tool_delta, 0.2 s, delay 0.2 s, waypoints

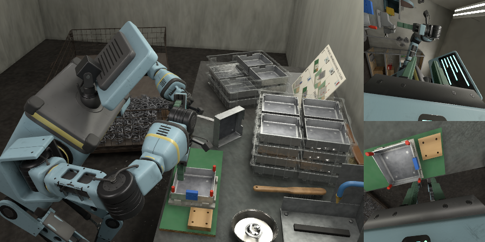R 3 808 929, 0 100 -1, -15 -1 -99, 34. L -19 746 1209, -15 -31 -94, 3 -95 31, 40. Base. Camera 989, 0 54 84, 100 0 0

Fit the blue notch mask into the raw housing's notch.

done
